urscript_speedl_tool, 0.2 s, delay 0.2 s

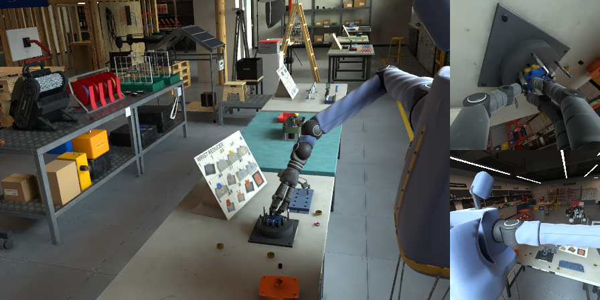R 164 788 1488, -48 76 -44, 17 -41 -90, 12, tips 0 -19 177, 15 18 179, -15 13 177. Base. Camera 871, -2 33 94, 100 5 0

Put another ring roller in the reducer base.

speedl(in_tool([-0.015, -0.002, -0.088, 0.00, 0.09, -0.03]), a=5)
rq_move(234)
set_thumb([0.000, 0.000, 0.000])
set_index([0.000, 0.000, 0.000])
set_middle([0.000, 0.005, 0.004])
set_base([0.000, 0.000, 0.00])
